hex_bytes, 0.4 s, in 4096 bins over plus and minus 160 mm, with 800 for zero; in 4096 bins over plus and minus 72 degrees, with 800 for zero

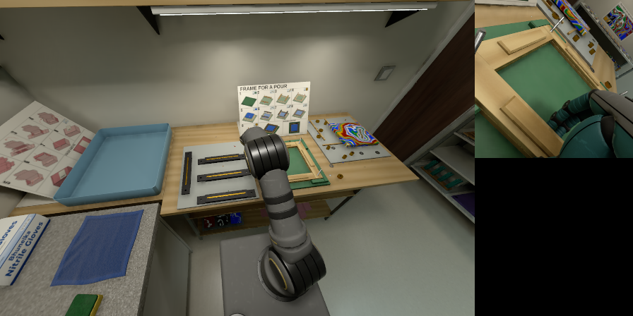R 152 629 521, 0 100 0, 99 0 13, 31, tips 13 17 104, 18 60 105, 4 61 105. Base. Head -9 49. Camera 654, 0 75 66, 100 0 0

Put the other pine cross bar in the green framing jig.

7FF7FF7FA8008008008937EC70683680A8BE8217FF87D818800800800800800
